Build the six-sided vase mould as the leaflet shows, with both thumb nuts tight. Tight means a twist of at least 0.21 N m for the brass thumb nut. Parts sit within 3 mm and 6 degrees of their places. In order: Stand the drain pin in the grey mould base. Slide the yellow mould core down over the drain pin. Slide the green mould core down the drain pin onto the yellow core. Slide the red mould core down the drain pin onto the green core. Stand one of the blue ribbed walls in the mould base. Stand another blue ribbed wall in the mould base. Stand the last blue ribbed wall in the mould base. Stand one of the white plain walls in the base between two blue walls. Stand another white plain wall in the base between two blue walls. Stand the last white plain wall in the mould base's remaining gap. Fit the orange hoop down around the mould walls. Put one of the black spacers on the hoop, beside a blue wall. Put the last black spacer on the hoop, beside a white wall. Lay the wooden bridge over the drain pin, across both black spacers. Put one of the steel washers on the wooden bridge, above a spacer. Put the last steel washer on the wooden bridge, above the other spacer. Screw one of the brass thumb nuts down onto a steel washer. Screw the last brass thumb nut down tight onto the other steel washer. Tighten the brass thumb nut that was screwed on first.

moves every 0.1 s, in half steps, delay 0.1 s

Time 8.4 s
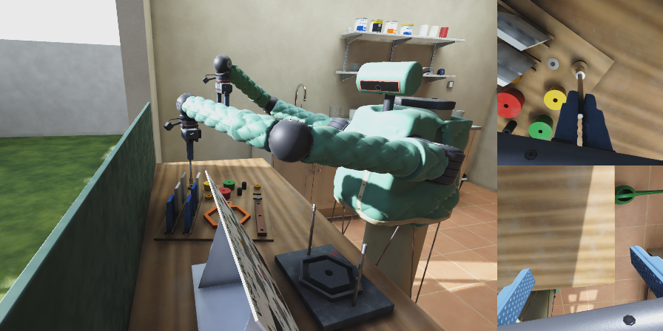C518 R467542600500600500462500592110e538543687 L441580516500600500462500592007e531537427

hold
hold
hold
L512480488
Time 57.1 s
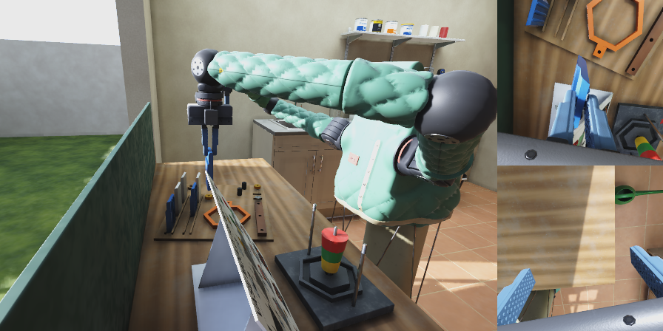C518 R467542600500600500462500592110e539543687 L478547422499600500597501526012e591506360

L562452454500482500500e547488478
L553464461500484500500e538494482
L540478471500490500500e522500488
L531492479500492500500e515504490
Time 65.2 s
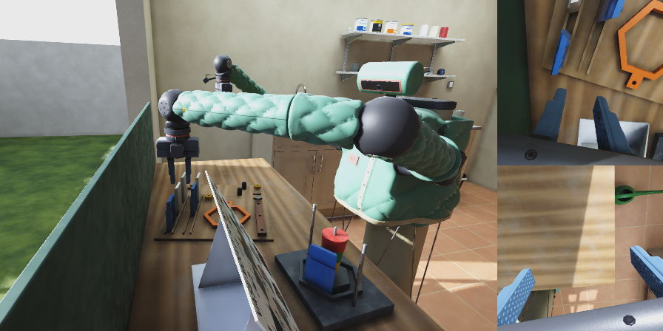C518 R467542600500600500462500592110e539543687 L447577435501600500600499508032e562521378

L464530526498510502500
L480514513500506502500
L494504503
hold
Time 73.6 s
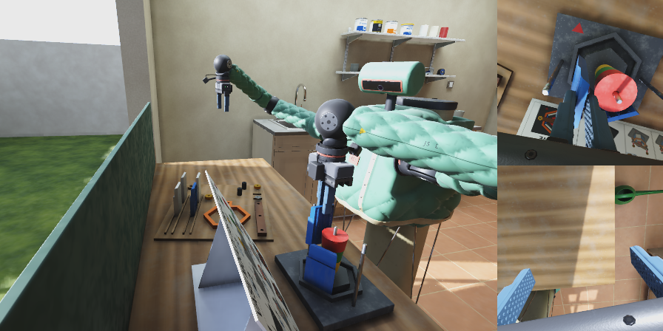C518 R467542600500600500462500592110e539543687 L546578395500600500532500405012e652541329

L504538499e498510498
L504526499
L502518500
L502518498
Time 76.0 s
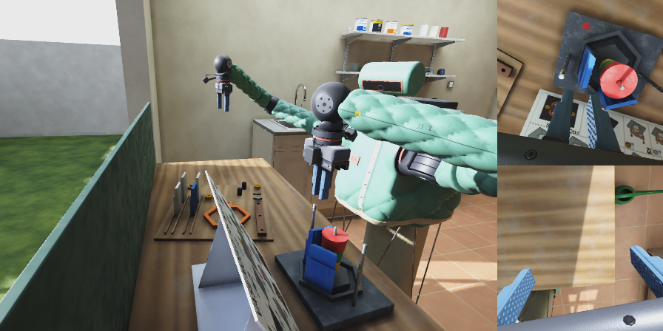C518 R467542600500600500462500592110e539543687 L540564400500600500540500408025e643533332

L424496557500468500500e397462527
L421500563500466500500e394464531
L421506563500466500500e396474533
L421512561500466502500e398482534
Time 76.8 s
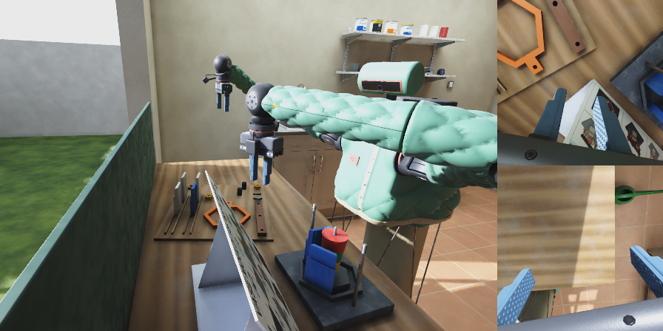C518 R467542600500600500462500592110e539543687 L504569427501600500579500439032e602521347

L420514559500468502500e404492556
L418514560500466502500e404496560
L420514559500466502500e409496563
L422514559500468502500e409498567
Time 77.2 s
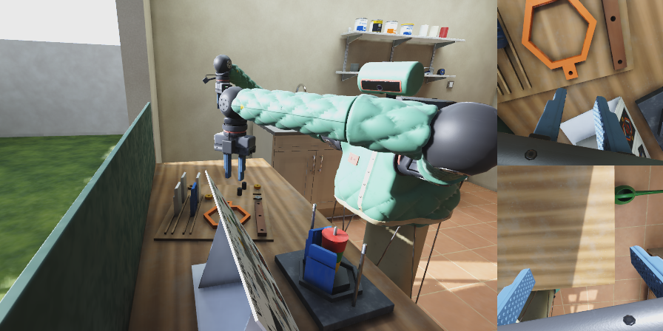C518 R467542600500600500462500592110e539543687 L483573442501600500593499464032e583518360

L420514559500468502500e410502571
L422512559500468502500e414504572
L421514561500468502500e415506578
L422514559500468502500e420510580
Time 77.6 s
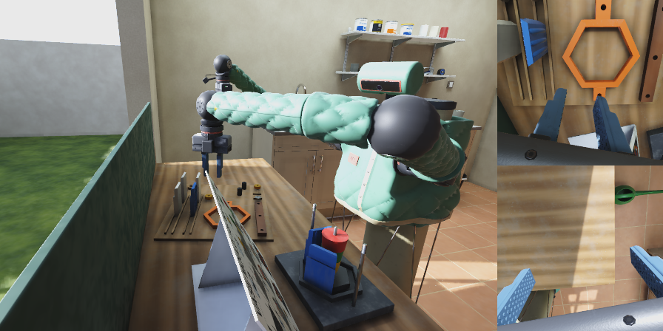C518 R467542600500600500462500592110e539543687 L465576456501600500599499488032e567517375

L430512554500470502500e427512576
L446514541500478502500
L467522523500488502500
L487520508500494502500
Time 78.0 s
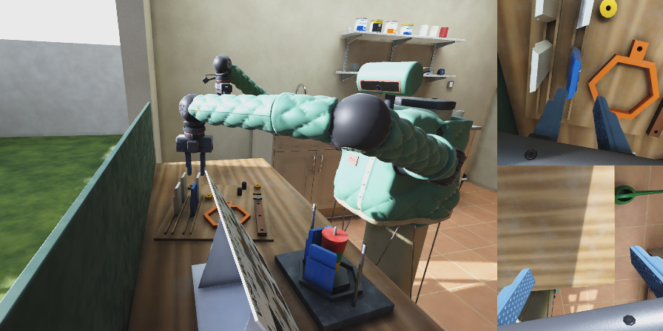C518 R466542600500600500462500592110e538543687 L455581464501600500600499502032e556519386

L498508500
hold
hold
hold
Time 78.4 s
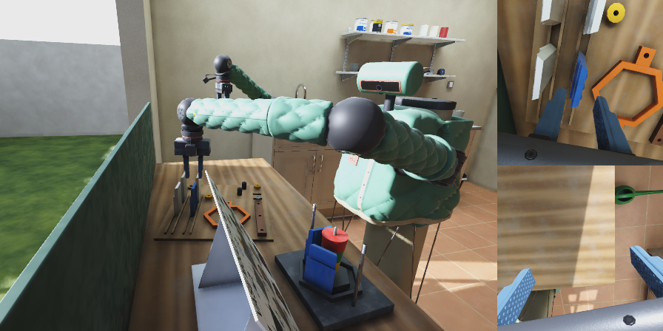C518 R467542600500600500462500592110e538543687 L454582464500600500600500503032e555520386

hold
L504514497
L504530497
L502538498e483524509
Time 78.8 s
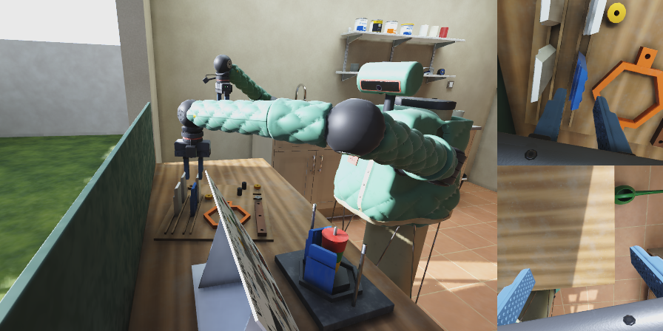C518 R467542600500600500462500592110e538543687 L454586464500600500600500502032e555522386

L502536500e483520511
L504528501
L504516499
L502506498500500500500
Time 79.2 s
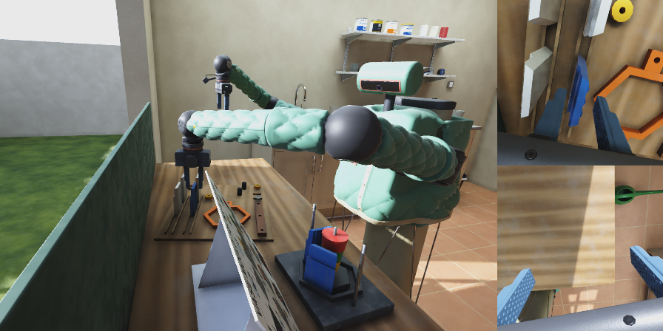C518 R467542600500600500462500592110e539543687 L454592464500600500600500502032e554524386

hold
hold
L504496499500500500468
hold
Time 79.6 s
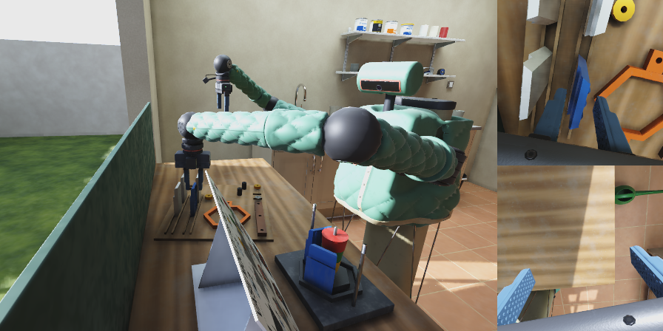C518 R467542600500600500462500592110e538543687 L454593464500600500600500502017e554525386

hold
hold
L502494500
L502480500
L502464498
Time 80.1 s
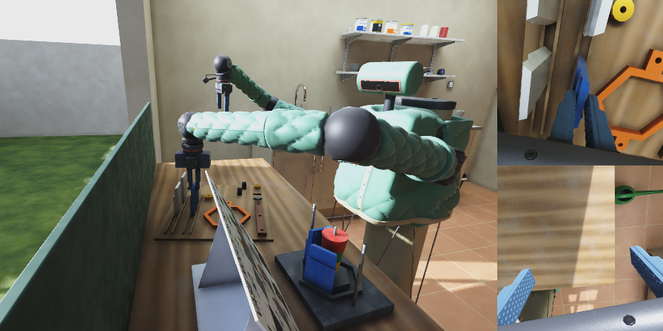C518 R467542600500600500462500592110e538543687 L454591464501600500600499502012e554524386

L504456497
L504458499e494488515
L504472499
hold
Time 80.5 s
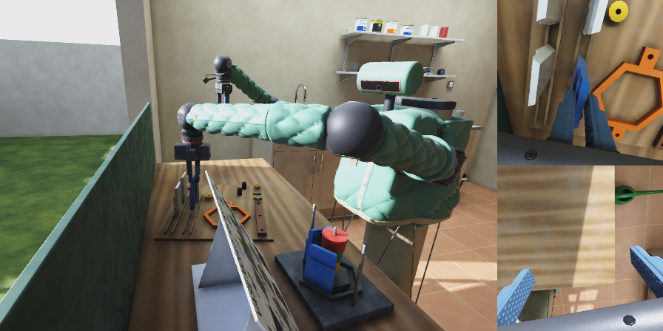C518 R467542600500600500462500592110e538543687 L454584464500600500600500502012e555520387

hold
hold
L502472500
L504446499
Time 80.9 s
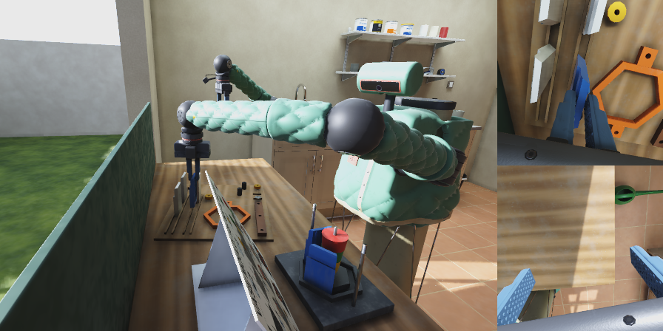C518 R466542600500600500462500592110e538543687 L454584464501600500600499502012e555520387

L506422499e499474516
L509412494500498500500e501466518
L520420485500488500500e511470504
L534448474500478500500e518480489
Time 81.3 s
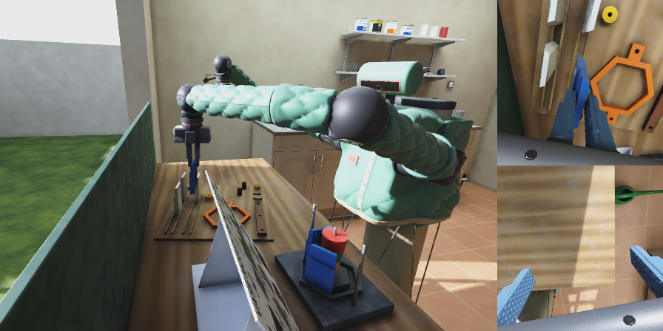C518 R467542600500600500462500592110e539543687 L455567463500600500600500504012e559512387

L545468466500470500500e527484478
L549480464500466500500e530488473
L551484464500462500500e532490473
L551486464500462500500e532490473
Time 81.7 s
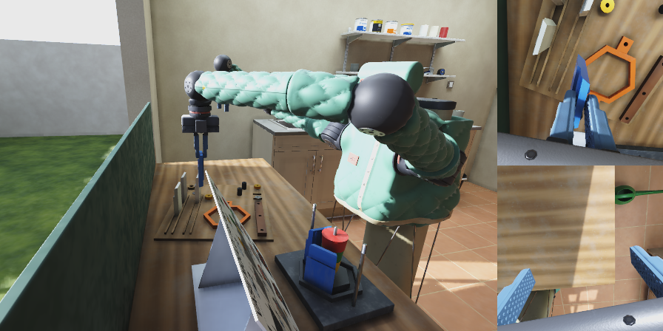C518 R467542600500600500462500592110e538543687 L465561456500600500596500527012e568507379

L551486464500464500500e532490473
L551486464500464500500e532490475
L549488464500462500500e533492477
L549484464500462500500e535492476
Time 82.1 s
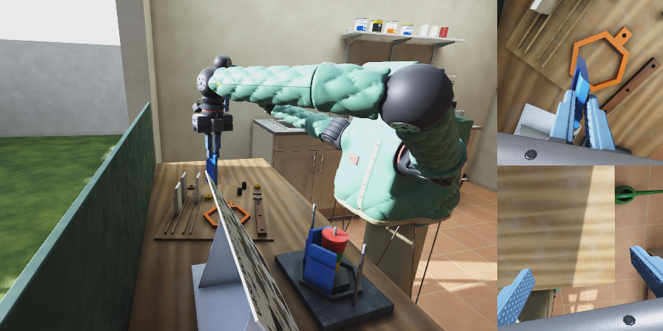C518 R467542600500600500462500592110e539543687 L476559447500600500582501557012e579503371

L551484464502464498500e535492476
L551486464502464498500e537492476
L551488462500462500500e537492478
L551486464500462500500e539492478
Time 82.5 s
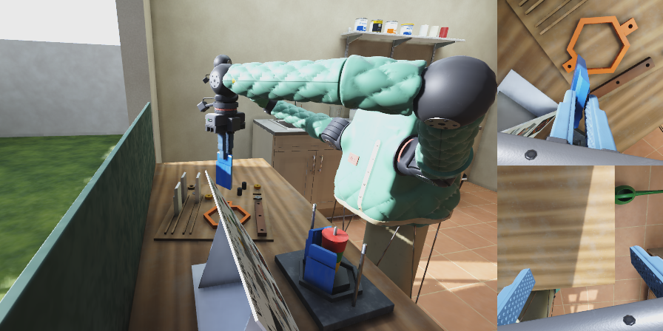C518 R467542600500600500462500592110e539543687 L486557440500600500565500576012e590500364

L551486464500464500500e537494480
L551486464500464500500e539494480
L551486464500462500500e542494481
L551484462500462500500
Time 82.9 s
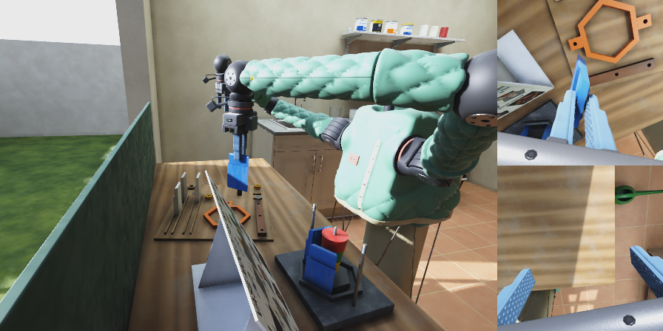C518 R467542600500600500462500592110e539543687 L497554431500600500538500592012e602498358

L551486462500462498500
L551486464500462498500
L551486464500464500500e544496483
L551486464500464500500e546496485
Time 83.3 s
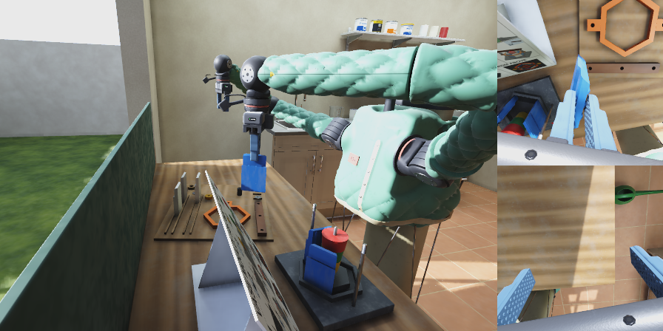C518 R467542600500600500462500592110e539543687 L507552424500600500514500599012e614497353

L551486464500462500500e546498485
L551486462500462500500e544500485
L551486462500464500500e546502485
L551486464500464500500e544506485
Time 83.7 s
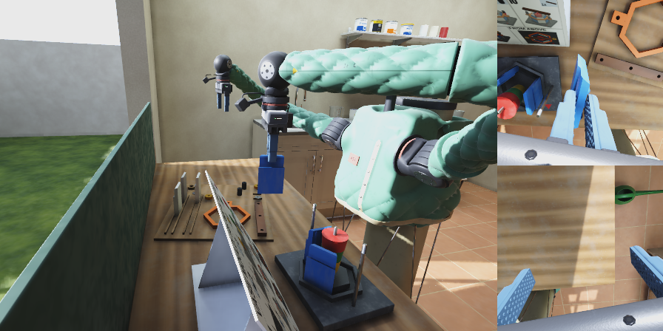C518 R467542600500600500462500592110e539543687 L519549415500600500482500598012e627497349

L551488464500462500500e544506487
L551488464500462500500e546506487
L551490464500464500500e544508487
L551492464500464498500e544510487
